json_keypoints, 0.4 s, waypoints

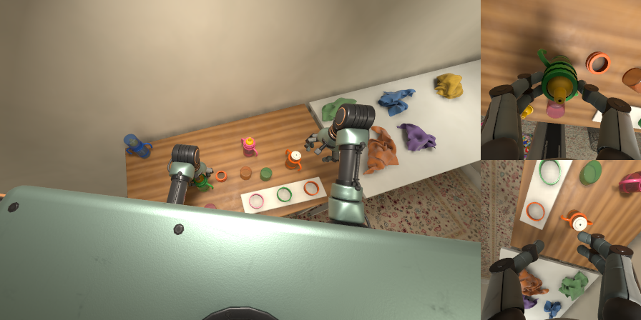R 467 -246 248, 7 2 -100, 64 77 6, 51, tips 0 -35 145, 12 33 146, -12 34 146. L 352 212 113, 1 1 -100, 50 -87 -1, 47, tips 0 32 145, 12 -33 146, -12 -32 146. Base. Camera 112 7 874, 42 5 -91, 12 -99 0
{"right": {"points": [459.1, -248.5, 368.1, 444.8, -273.4, 246.3, 489.9, -218.7, 250.5], "thumb": [0.0, -34.6, 145.4], "index": [11.5, 33.5, 146.4], "middle": [-11.5, 33.6, 146.2]}, "left": {"points": [351.5, 211.1, 233.0, 369.1, 183.1, 112.8, 335.4, 241.5, 113.2], "thumb": [0.0, 31.9, 144.9], "index": [11.5, -33.0, 146.4], "middle": [-11.5, -32.2, 146.1]}, "base": [0.0, 0.0, 0.000]}

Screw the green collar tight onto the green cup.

{"right": {"points": [459.4, -248.5, 368.0, 444.8, -273.8, 246.2, 490.3, -218.6, 250.4], "thumb": [0.0, -34.7, 145.4], "index": [11.5, 33.8, 146.4], "middle": [-11.5, 33.9, 146.2]}, "left": {"points": [348.2, 212.6, 227.8, 338.3, 188.7, 107.7, 359.9, 236.9, 107.9], "thumb": [0.0, 10.5, 138.9], "index": [11.5, -13.8, 142.5], "middle": [-11.5, -15.3, 142.4]}, "base": [0.0, 0.2, 0.000]}
